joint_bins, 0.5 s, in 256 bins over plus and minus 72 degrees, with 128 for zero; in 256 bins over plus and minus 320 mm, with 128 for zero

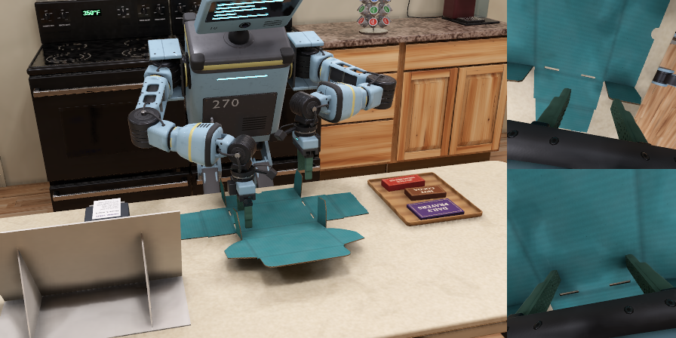R joints 106 19 -88 82 76 -85 -28, 550 -75 755, 0 0 -100, 100 2 0, 100. L joints 112 33 -83 105 83 -94 -17, 489 127 848, 0 0 -100, -100 -2 0, 62. Torso joints 350. Base. Camera 2013 -328 1559, -90 17 -40, 20 98 -3

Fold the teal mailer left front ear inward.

128 128 128 128 128 128 128 232 123 135 124 171 123 128 164 102 128 128 128 128
